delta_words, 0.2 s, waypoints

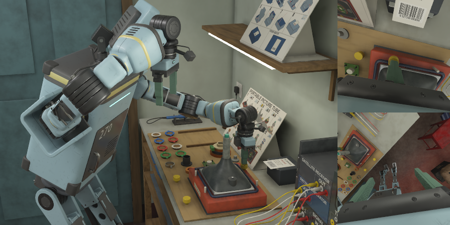R -14 400 1251, 0 100 0, -34 0 -94, 110. L 307 824 1642, 0 100 -1, 21 -1 -98, 0. Base. Camera 926, -1 34 94, 100 2 0

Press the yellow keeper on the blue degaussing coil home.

R right 0 L down 6 away 1 tipaway 0
